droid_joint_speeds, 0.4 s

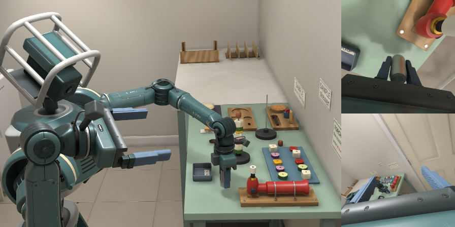R joints 48 65 32 113 -81 91 26, 361 -384 1407, 85 50 -17, 42 -84 -34, 110. L joints 92 35 -104 82 -87 77 61, 533 190 945, 0 0 -100, 26 -97 0, 33. Torso joints 439. Base. Camera 455 -1131 1754, -7 92 -38, 100 5 -6

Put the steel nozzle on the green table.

[0.00, 0.00, 0.00, 0.00, 0.00, 0.00, 0.00, 0.00, -0.14, -0.02, -0.05, -0.02, -0.09, -0.14, -0.07, 0.99, 0.000, 0.000, 0.000, 0.000]
